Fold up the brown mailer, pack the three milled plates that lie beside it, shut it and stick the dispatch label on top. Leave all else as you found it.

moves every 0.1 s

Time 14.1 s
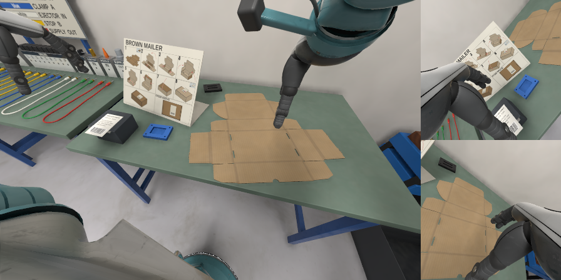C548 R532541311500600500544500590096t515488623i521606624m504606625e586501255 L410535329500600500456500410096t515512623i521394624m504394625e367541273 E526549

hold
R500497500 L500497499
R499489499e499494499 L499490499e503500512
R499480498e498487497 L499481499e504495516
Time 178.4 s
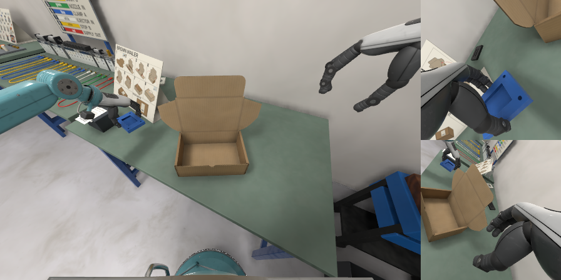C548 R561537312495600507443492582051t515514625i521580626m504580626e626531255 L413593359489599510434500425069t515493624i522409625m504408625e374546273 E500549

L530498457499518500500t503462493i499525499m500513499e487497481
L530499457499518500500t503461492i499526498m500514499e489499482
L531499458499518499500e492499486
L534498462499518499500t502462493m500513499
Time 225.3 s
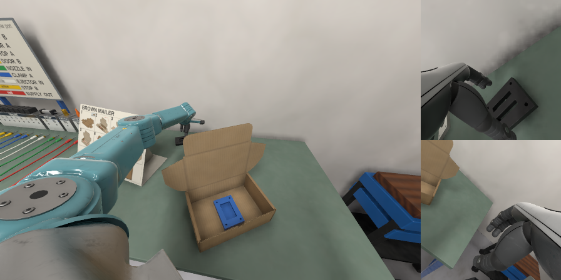C535 R599541243501600508514491599051t515514625i521580626m504580626e607535157 L456620429482598495525500403092t515506624i521402627m504397625e440557342 E543536

L500528500t500485501m500513500
L500515500t500488500i500505498m500513500
L500506500t500494500i500494499m500511500
Lt500498500i500499500m501500500
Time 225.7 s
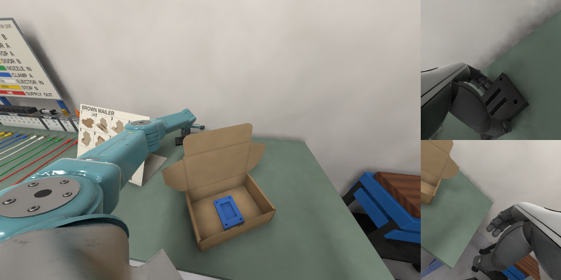C535 R599541243501600508514492599051t515514625i521580626m504580626e607535157 L456625429482598495525500403074t515495624i521404625m504409625e444561341 E543536

Lt500484500i500510501m501504500
Lt502468496i500522500m501510499
Re499496497 Lt503459492i500526499m500515499
Re496492494 Le501499499
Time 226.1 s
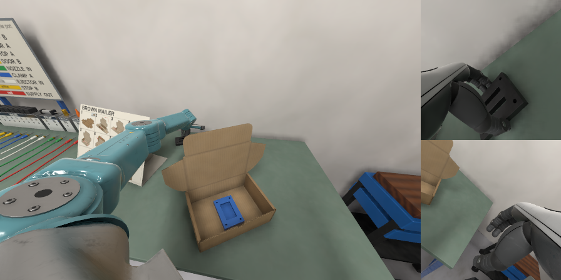C535 R599542244501600508514492599051t515514625i521580626m504580626e607535156 L456626429482598495525500403069t515492624i521409626m504408625e444561341 E543536

Re495490492 Lt503460491i499527498m500517498e499500500
Re495491493 Lt503460491
Re495491493
Lt503463493i500525499m500516499
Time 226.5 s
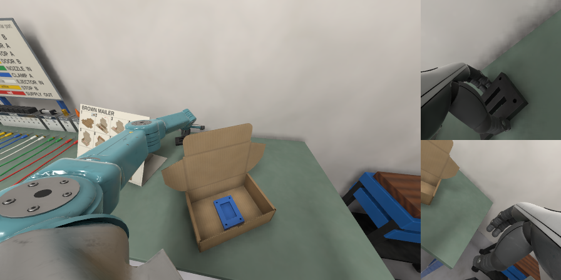C535 R599541243501600508514492599051t515514625i521580626m504580626e605531153 L456625429482598495525500403069t515492624i521409626m504408625e444561341 E543536

Re496493495 Lt503466494i500522499m500514499
Re495491494 Lt502470495i499520499m500513499
R501500499500501500500e495492494 Lt502473496i499518499m500512499
R504500493500507500500e495498491 Lt502475497i500516500m500511499
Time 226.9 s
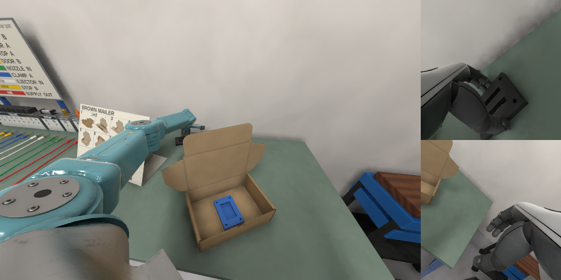C535 R599541243501600508516492598051t515514625i521580626m504580626e603527151 L456625429482598495525500403069t516493624i521409625m504408625e444561341 E543536

R509501486500514500500 L500498500
R511502483500517500500 L500488499i500515500
R511502483500517500500 L501474499t501474497i499516500
R510501483500517500500 L504461497t501471496i499518500m500512499
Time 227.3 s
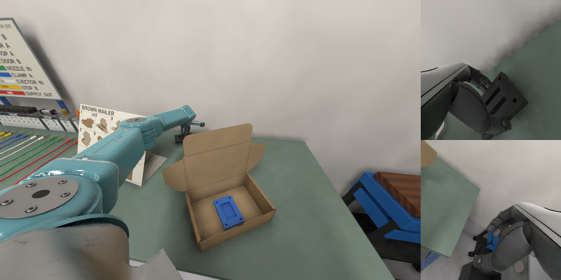C535 R604542236503600508539491592051t515514625i521580626m504580626e601530146 L456618429482598495525500403069t516493624i521409626m504408625e441559341 E543536

R511501483500517500500 L507453493t501467495i500521500m500513499e482478501
R511501483500517500500 L509450490t501466494i500522499m500514499e483478500
R511502483500517499500 L509451488500501500500e486479501
R511502483500517499500 L510452485500503500500t502465494
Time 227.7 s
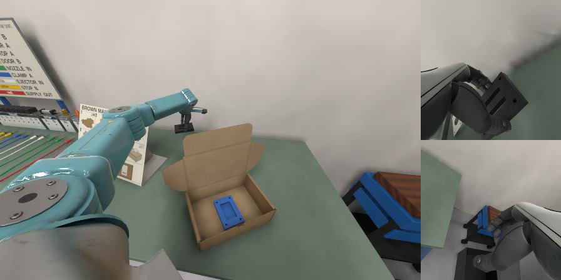C535 R608543229505600507561491579051t515514625i521580626m504580626e600532143 L460598424482598496524501403069t516493624i521409626m504409625e434550342 E543536

R511501483499517500500 L510453481500506500500
R511501483499517500500 L512455475500510499500t501466494
R511502483500517500500 L513458470500513499500
R511502483500517500500 L513461466501515499500t501467495i499520500m500512499
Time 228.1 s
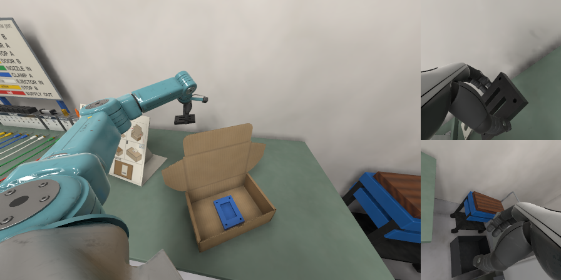C535 R613543221507600506579491561051t515514625i521580626m504580626e598534141 L465579413482598500508502400069t516493624i521409626m504409625e424544339 E543536

R511502483499517500500 L514463463501517498500
R511502483499517500500 L514464462501518498500t501469496i500518500
R511502483500517500500 L514465462501518498500t501469495i500519499
R511501483500517500500 L514465461501518499500t501467495i500520499
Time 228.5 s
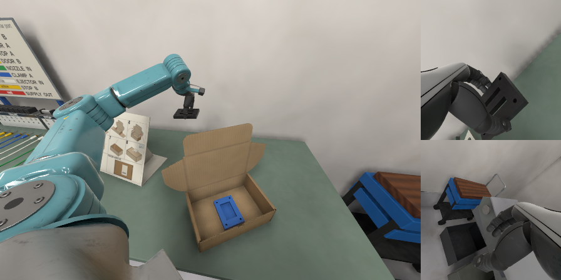C535 R618544214507600504592492539051t515514625i521580626m504580626e598536140 L471564397486599507483505402069t516493624i521409626m504409625e414541335 E543536

R511501483500517499500 L514465461501519499500
R511502484500517499500 L514465462501519498500
R511502484499517500500 L514464462500518498500
R511502483499517500500 L514464461500518499500t501469496i500519500
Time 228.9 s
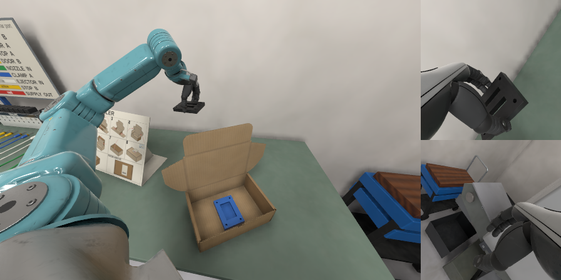C535 R623545207508600501598491515051t515514625i521580626m504580626e598536140 L477550381490599513458507410069t516493624i521409626m504409625e410538332 E543536

R511502484500515500500 L514467464501518499500
R507501490500510500500 L509479477501512499500
Lt501466494i500521499m501513499
Lt501463493i500523499m501514499
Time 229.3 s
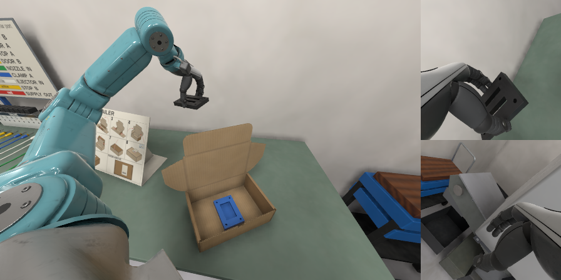C535 R625545203508600501600492503051t515514625i521580626m504580626e597537139 L479543373493599515446509417069t516493624i521409626m504409625e410537332 E543536

Lt501462492m500514498
hold
Lt502463493 B499500504
B496500514
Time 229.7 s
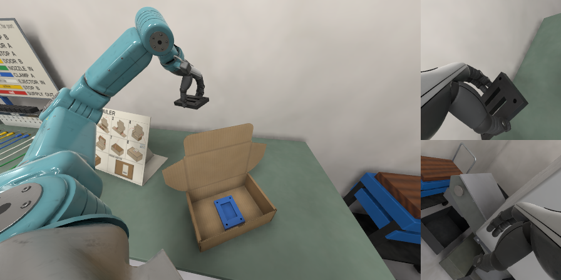C535 R625545203508600500600492503051t515514625i521580626m504580626e597536139 L479543373493599515446509417069t516493624i521409626m504409625e411537333 E543536

Lt502466494i499521499m500513498 B492501527
Lt502468495i499519499m500512499 B488501541
Lt501470496i499518500 B485501552
Lt501471496i499517500m500511499 B483501561
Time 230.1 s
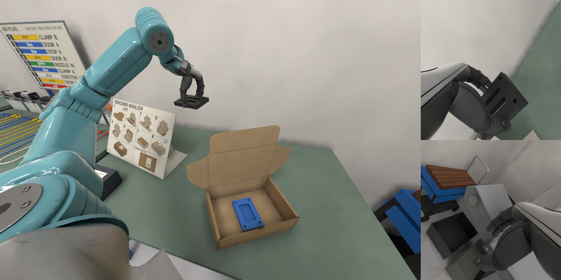C535 R625545203508600500600491503051t515514625i521580626m504580626e596536137 L479543373493599515446509417069t516493624i521409626m504409625e414537334 E543536

Lt501472496 B481502567
B480502570
Lt501471496i500518500 B480501570
Lt501470496i500519500m500512499 B481501567
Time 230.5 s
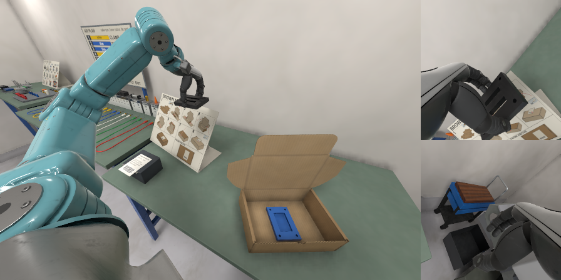C535 R625545203509600500600491503051t515514625i521580626m504580626e597536137 L479543373493599515446509417069t516493624i521409626m504409625e414537335 E543536

B483501560
Lt502469496 B486501551
Lt502468495i500520499m500513499 B489501540
Lt502465494i500522499 B492501527
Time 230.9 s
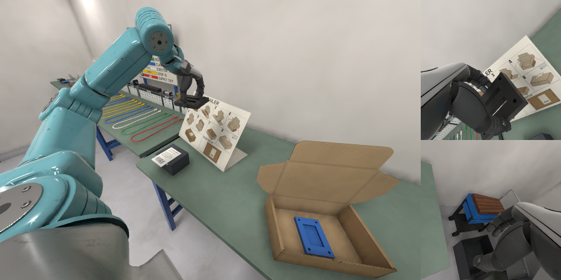C535 R625545203509600500600491503051t515514625i521580626m504580626e597536139 L480543373493599515446509417069t516493624i521409626m504409625e412537333 E543536

Lt502464494i500523499m501514499 B496501513
hold
Li499522499
hold
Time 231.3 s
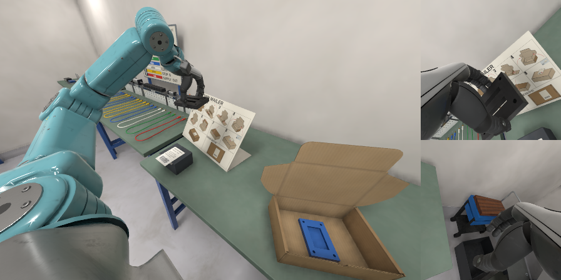C535 R625545203509600500600491503051t515514625i521580626m504580626e597536139 L479543373493599515446509417069t516493625i521409626m505409625e410537332 E543536

hold
hold
hold
L512500481500505500500
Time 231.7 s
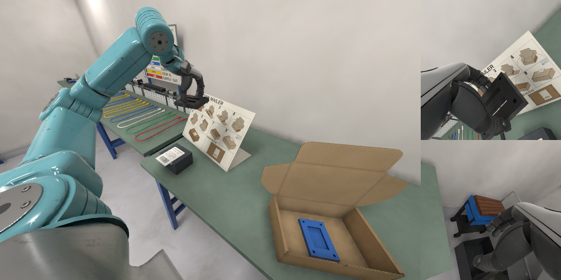C535 R625545203509600500600491503051t515514625i521580626m504580626e597536139 L480543373493599515445509417069t516493625i521409626m504409625e410537332 E543536

L523501462500510501500
L528502453500513501500
L527502454500513501500
L527502454500513501500
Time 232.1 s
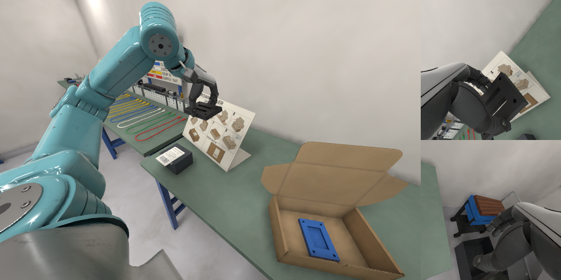C535 R625545203509600500600491503051t515514625i521580626m504580626e598536139 L491543354494598517431508428069t516493625i521409626m504409625e414536334 E543536

L528502454500513501500
L528502454499513501500e524491510
L528501454499513501500
L527501454500513501500
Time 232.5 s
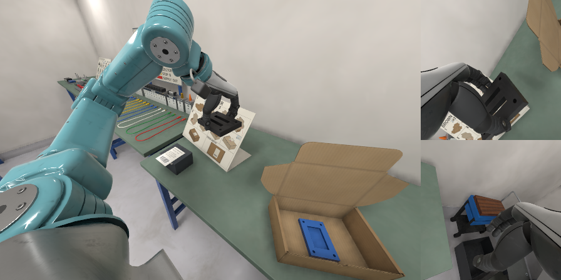C535 R625545203509600500600491503051t515514625i521580626m504580626e598536140 L503544334496598518418507443069t516493625i521409626m504409625e425533339 E543536

L527502454500513501500
L528503455499513501500
L530504456499513501500
L532508459500513501500e543492504
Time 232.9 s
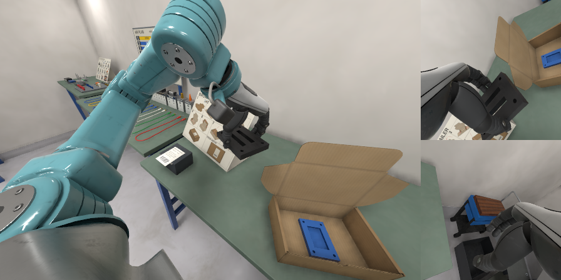C535 R625545203509600500600491503051t515514625i521580626m504580626e598536139 L516546315498598518409505459069t516493625i521409626m504409625e443529342 E543536

L534512463500513500500e542494500
L536517469499513501500
L538521475499512501500
L540526482500512501500
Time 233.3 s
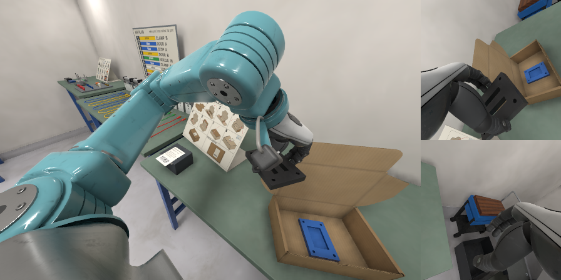C535 R625545203509600500600491503051t515514625i521580626m504580626e597537140 L531554302499598518403504477069t516493625i521409626m504409625e461529342 E543536

L540529487500511500500
L539530490500511500500
L539530492500510500500
L540531492501510501500
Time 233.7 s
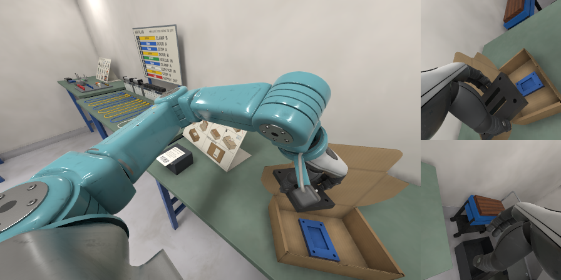C535 R625545203509600500600491503051t515514625i521580626m504580626e598537139 L548567298501598518400502492069t516493625i521409626m504409625e474537340 E543536

L540531492501510501500
L540531492500510500500e523517491
L539531493500510500500e522516490
L537532494500510500500e521517489
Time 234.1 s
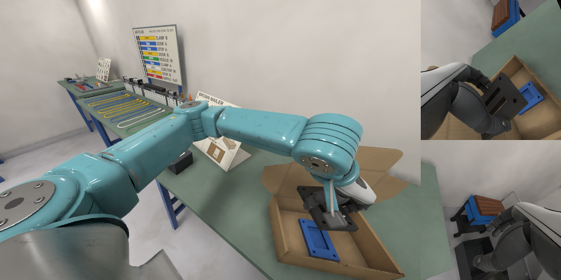C535 R625545203509600500600491503051t515514625i521580626m504580626e597536139 L565580294501598519400500507069t516493625i521409626m504409625e485544335 E543536

L534533495501509500500
L527535497501507500500
L521536498500505499500
L515537500
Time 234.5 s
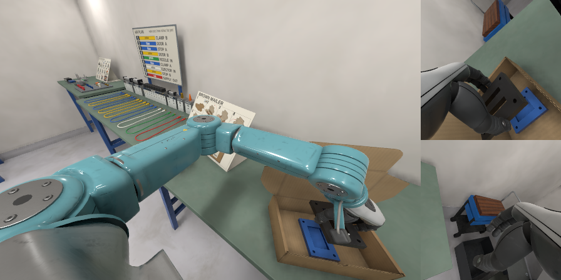C535 R625545203509600500600491503051t515514625i521580626m504580626e597536140 L576595292503598519401500516069t516493625i521409626m504409625e492552331 E543536

L511537502500501500500
L507537503
L505537503
L504536502e498517496
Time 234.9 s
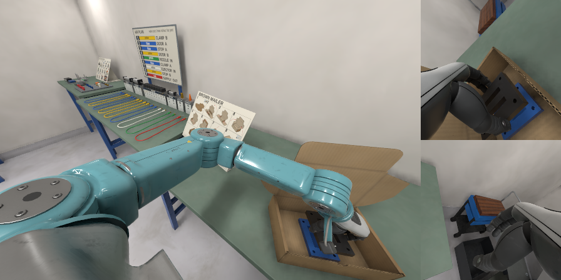C535 R625545203509600500600491503051t515514625i521580626m504580626e598536140 L579611293503598519401499517069t516493625i521409626m504409625e493561328 E543536

L503534502e499515495
L502526501e499513496
L501517501t503465494i500522499m499513498e499510497
L500508500e499505499
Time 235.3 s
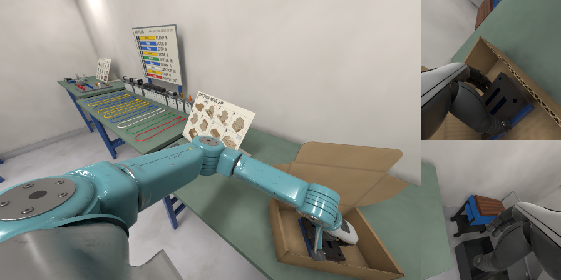C535 R625545203509600500600491503051t515514625i521580626m504580626e597537139 L580621293503598519401500517069t516493625i521409626m504409625e492566326 E543536

L500503500e499501500
hold
hold
hold
R501497502500497499500 Lt501482499i500511501m500506500
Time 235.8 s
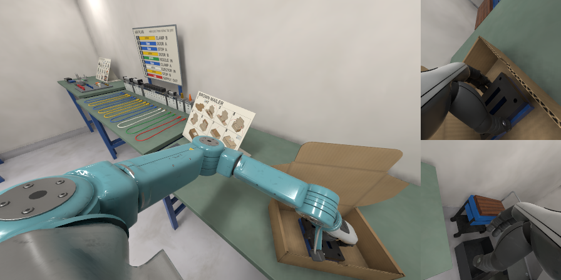C535 R625545203509600500600491503051t515514625i521580626m504580626e598536140 L580621293503598519401500517069t516493625i521409626m503409625e493567326 E543536

R501494503500494498500 Lt500501500i500501500m500501500
R501492504501493498500 Li500499500m500499500
R502493504501494498500 L500498500t500501500i500499500m500499500
R502493504501494498500 L498482500t500501500i500498500m500498500
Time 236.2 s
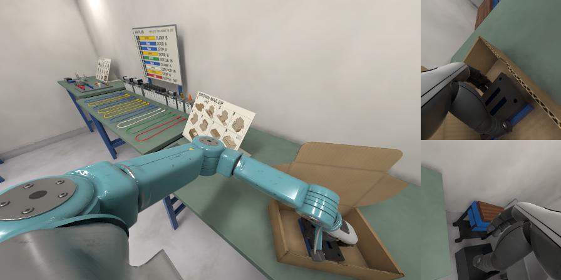C535 R626542205511599502599489512051t515514625i521580626m504580626e597536139 L580621293503598519401499517074t516496624i521407626m503407625e493567326 E543536

R501492503500493498500 L497463499t500502500i500497500m500497500
R501492503500493498500 L496454498t500510500i500491500m500492500
R502493504500493498500 L495454497t500514499m500487500
R502493504501493498500 L489455498500499500500t499514498i500492498e496474509
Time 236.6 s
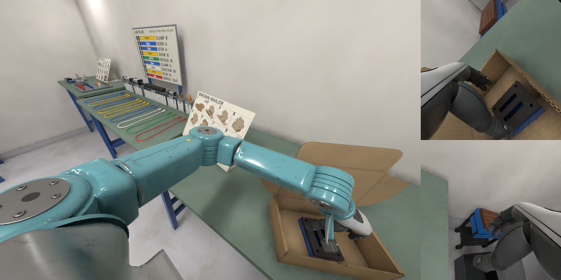C535 R627539207514599503597486522051t515514625i521580626m504580626e597536139 L578604293503598519401500517092t516505624i521398626m503399625e492558329 E543536

R501493504501493498500 L481457499499497499500t499508499m501495500e491475511
R501493504501493498500 L470462499498496499500
R501493504500493498500 L461468500498494499500
R502493504500494498500 L456472501498493500500
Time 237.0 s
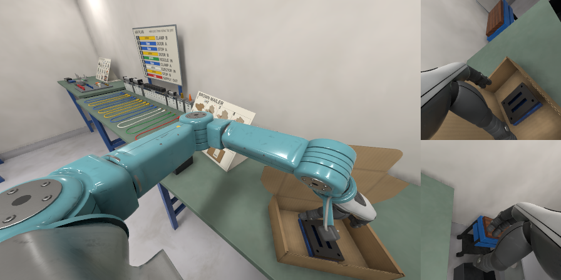C535 R627536208516599506593483532051t515514625i521580626m504580626e597536139 L566587292504598517401502511096t515513622i521398625m504394625e486550335 E543536

R502492504501494498500 L454474501497493500500
R501492504501493498500 L453475500497493499500
R501493503501493498500 L454475501497492499500
R501496502 L454475504497492500500
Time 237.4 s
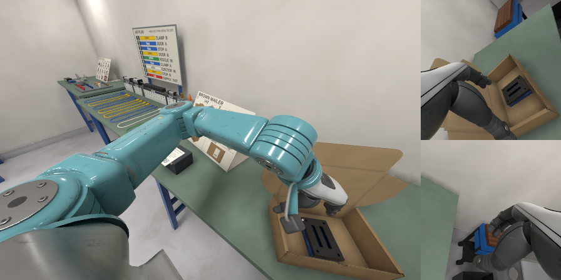C535 R628533210518598509589480541051t515514625i521580626m504580626e597536139 L547576292505599514400505500096t515513623i521398625m504394625e473545340 E543536

R501499500500499499500 L455475508497493500500e463482509
R500500500 L456477516498494500500
L459479524498495500500
L463482532498496501500
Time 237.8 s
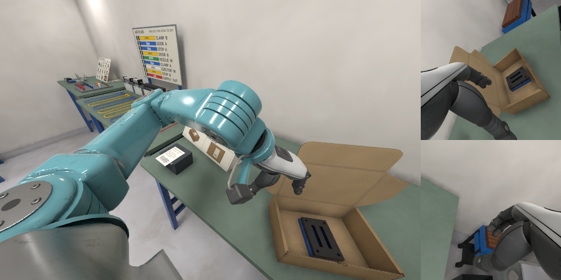C535 R628532210519598509589479542051t515514625i521580626m504580626e597536139 L528566299505599511401506491096t515513623i521398625m504394625e454540344 E543536

L468483538499497501500
L470485541499497500500
L471486542499497500500
L471486542
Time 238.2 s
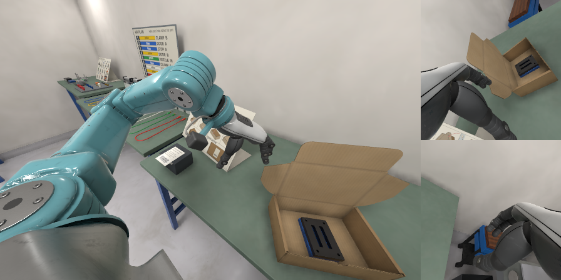C535 R628532210519598509589479541051t515514625i521580626m504580626e597536139 L515560315505599510401506487096t515513623i521398625m504394625e429540341 E543536

L473487539500498501500
L483492525500498500500
hold
L500500501
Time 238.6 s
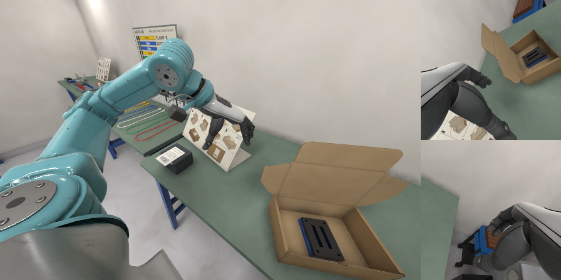C535 R628532210519598509589479541051t515514625i521580626m504580626e597536139 L507556326504599509401506485096t515513623i521398625m504394625e418540337 E543536

hold
hold
B500502501
B501507504
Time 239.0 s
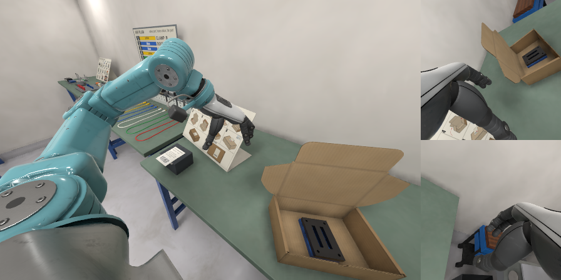C535 R628533210519598509589479541051t515514625i521580626m504580626e597536139 L507556326504599510401506484096t515513623i521398625m504394625e418540337 E543536

B501515509
B502523514
B502530519
L499500501 B502537523
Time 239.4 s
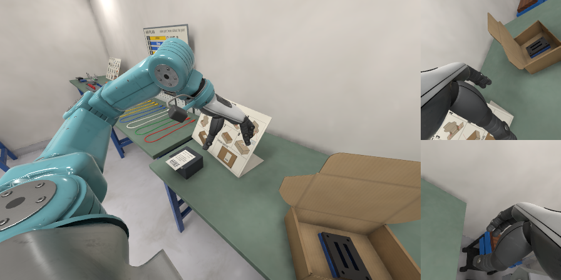C535 R628533210519598509589479541051t515514625i521580626m504580626e597536136 L507556326504599510401506484096t515513623i521398625m504394625e421540336 E543536

B502544527
B503550530
B503555534
B503559537
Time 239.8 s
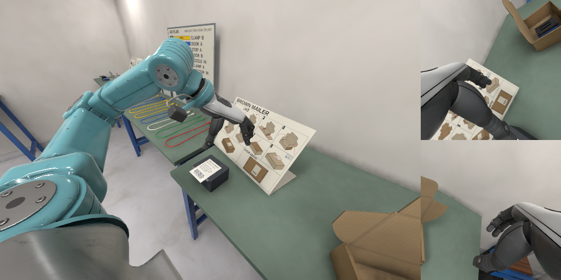C535 R628533210519598509589479541051t515514625i521580626m504580626e598536134 L507556326504599510401506484096t515513623i521398625m504394625e422540335 E543536

B503562539
B503565540
B503567541
B503569542
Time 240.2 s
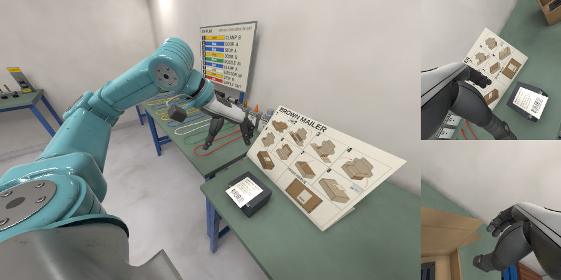C535 R628532210519598509589479541051t515514625i521580626m504580626e598536134 L507556326504599510401506484096t515513623i521397625m504394625e423540335 E543536

B503569543
B502568543
B502566541
B503564539
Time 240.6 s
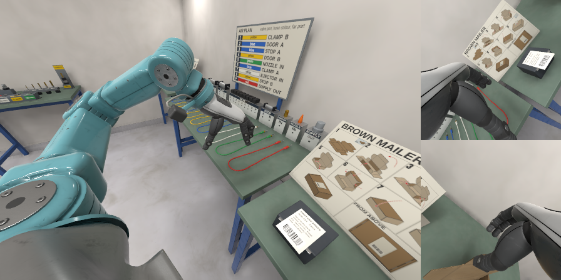C535 R628532210519598509589479541051t515514625i521580626m504580626e598536134 L507556326504599510401506484096t515513623i521397625m504394625e423540335 E543536

B503561538
B503557536
B503552532
B503546528
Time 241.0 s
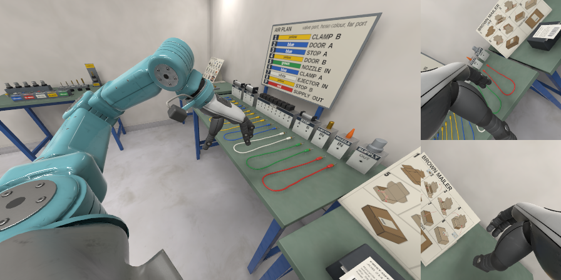C535 R628532210519598509589479541051t515514625i521580626m504580626e598536135 L507556326504599509401506484096t515513623i521397625m504394625e421540335 E543536

B502540525
B502533521
B502526516
B501519512
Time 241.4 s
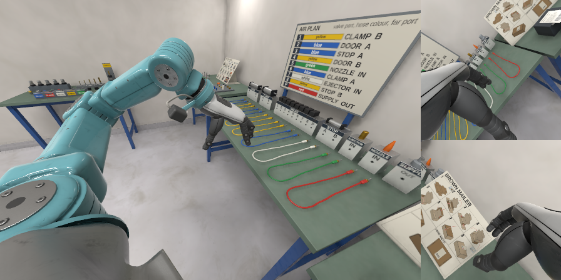C535 R628532210519598509589479541051t515514625i521580626m504580626e597536137 L507556326504599509401506484096t515513623i521397625m504394625e420540336 E543536

B501512507
B501505503
B506502504
B514504510
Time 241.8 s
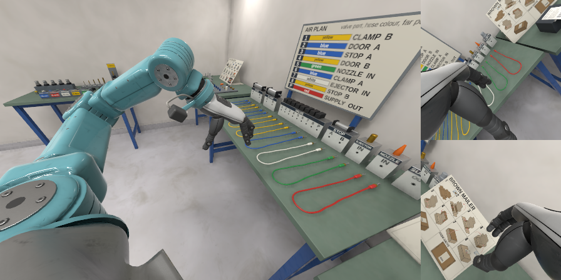C535 R628532210519598509589479541051t515514625i521580626m504580626e596536138 L507556326504599510401506484096t515513623i521397625m504394625e418540337 E543536

B523508518
B532512524
B540516529
B546519534
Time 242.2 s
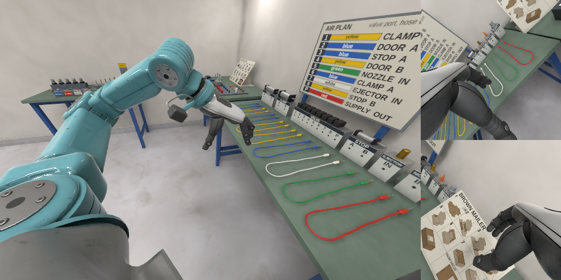C535 R628533210519598509589479541051t515514625i521580626m504580626e595536135 L507556326504599510401506484096t515513623i521397625m504394625e419540335 E543536

B552521539
B556522543
B559524545
B561525546
